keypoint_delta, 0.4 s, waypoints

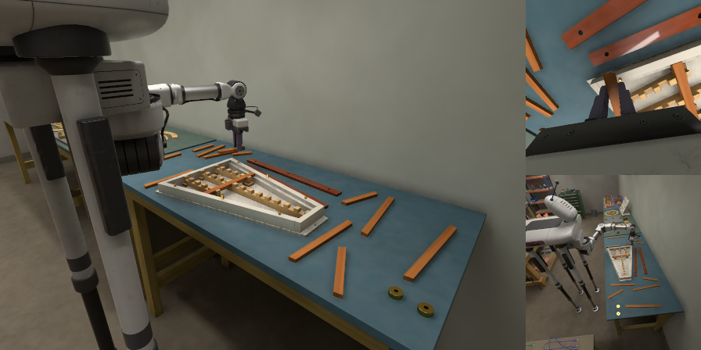R -102 363 1152, 0 100 1, 47 1 -88, 18. Base. Camera 468, 0 39 92, 100 1 0

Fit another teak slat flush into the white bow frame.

R584501353508501479496500515 B500500500
